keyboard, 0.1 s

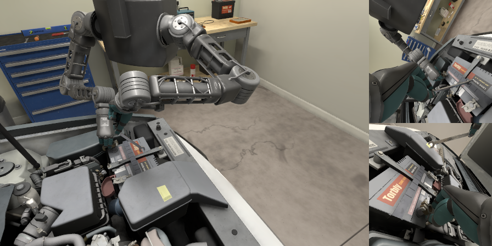R -345 625 674, -18 98 -6, 27 -1 -96, 0, tips 16 42 122, 17 52 123, 6 45 63, -10 43 55. L -234 431 543, -41 90 -16, 35 -1 -94, 0, tips 16 -41 124, 17 -52 124, 7 -45 63, -10 -43 56. Base. Camera 849, -2 60 80, 100 3 0

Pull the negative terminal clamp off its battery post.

R> r1
